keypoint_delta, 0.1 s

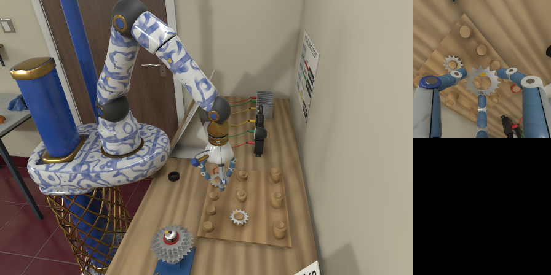R 22 596 661, 1 100 0, -15 0 99, 63, tips 0 -40 146, 34 20 146, -34 20 146. Base. Camera 1553, -2 55 84, 100 3 0

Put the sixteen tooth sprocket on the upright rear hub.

R471488456487501515509501487t500506499i493496499m508496498 B500500500
